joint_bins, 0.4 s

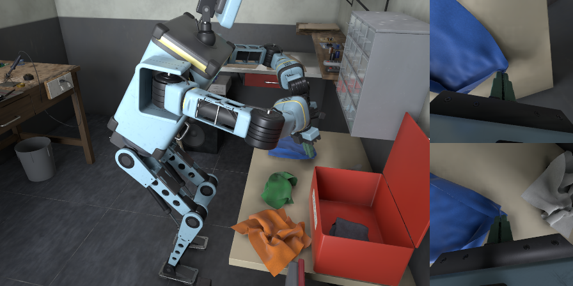R joints 114 23 -96 99 -118 72 37, 558 -43 41, 35 11 -93, 67 -72 17, 2. L joints 116 38 -98 106 63 -68 30, 563 142 44, 36 -10 -93, 67 72 18, 2. Torso joints 338. Base. Camera 430 -1146 672, -19 85 -49, 97 22 0

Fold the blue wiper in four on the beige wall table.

126 126 128 118 126 123 122 0 126 124 128 118 126 133 123 2 128 128 128 128
